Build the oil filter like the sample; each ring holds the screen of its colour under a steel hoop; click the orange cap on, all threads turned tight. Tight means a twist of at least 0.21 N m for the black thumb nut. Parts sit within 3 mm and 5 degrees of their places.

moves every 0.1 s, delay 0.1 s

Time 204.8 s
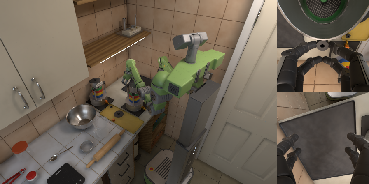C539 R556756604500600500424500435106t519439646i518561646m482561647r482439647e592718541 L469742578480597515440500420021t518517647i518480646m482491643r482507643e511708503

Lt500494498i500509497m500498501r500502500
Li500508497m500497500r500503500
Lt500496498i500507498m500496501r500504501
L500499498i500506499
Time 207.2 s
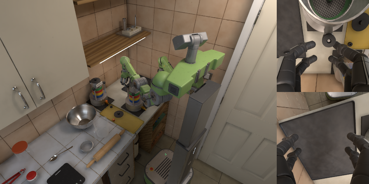C539 R556756604500600500424500435106t519439646i518561646m482561647r482439647e592718541 L466745581500600499440500420031t518524647i518476646m482478647r482522646e501697512

L503499486t500499500r500501500
L510500489t500502500i500506499
L512500489i500509498
L510500486i500511498
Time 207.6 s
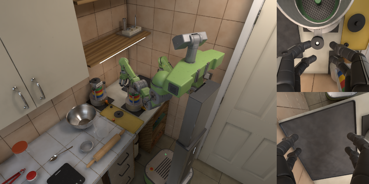C539 R556756605500600500424500435106t519439646i518561646m482561647r482439647e593718541 L466745577500600500441500420036t518522646i518469648m482478647r482523646e502699509

L508499487i500512498
L512499503i500512498
L517500520i500510498
L510500520i500503499
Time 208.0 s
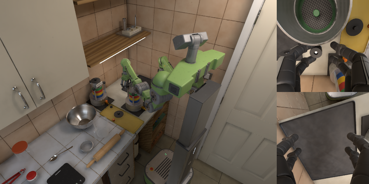C539 R556756604500600500424500435106t519439646i518561646m482561647r482439647e592718541 L471745574500600500441500419029t518523646i518479646m482477647r482523646e505701507

L497500511i500497500
L491499506i500495501
L489498506t499497500
L490499510
